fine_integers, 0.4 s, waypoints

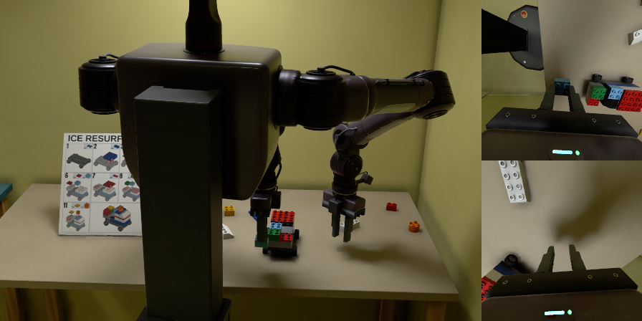R 434 -273 54, 0 0 -100, -58 -82 0, 29. L 269 -83 120, -1 0 -100, 100 8 -1, 25. Base. Camera -1080 -334 852, 91 21 -36, 22 -97 0
43414,-27281,5422,-29947,9471,35,2900,26891,-8251,12043,-21339,-23006,104,2476,0,0,0

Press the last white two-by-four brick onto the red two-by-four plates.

43241,-27280,5498,-29939,9468,41,2900,26723,-8245,12095,-21341,-23006,103,0,1127,-113,-1
